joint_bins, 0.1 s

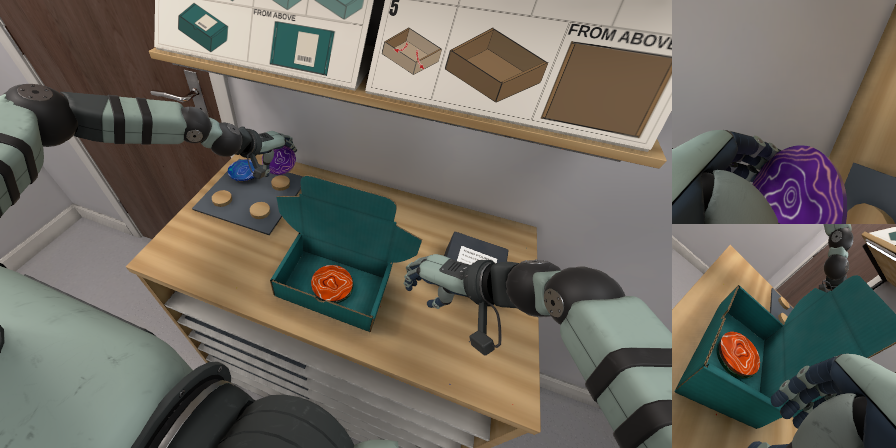R joints 145 81 25 113 38 -30 -118, 413 -291 129, 6 16 -99, 38 91 17, 31, tips 12 17 104, 17 61 105, 3 61 105, -10 62 102. L joints 94 30 64 77 21 21 -70, 688 140 90, 31 2 -95, -90 34 -29, 81, tips 13 12 103, 17 -89 104, 3 -85 105, -10 -83 102. Torso joints 784. Base. Camera 80 -249 645, 62 23 -75, 37 -93 2

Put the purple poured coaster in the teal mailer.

128 128 128 128 128 128 128 100 128 128 128 128 128 128 128 128 128 128 128 128 128 128 128 128 128 128 128 226 128 128 128 128 128 128 128 128 128 128 128 128 128 128 128 128
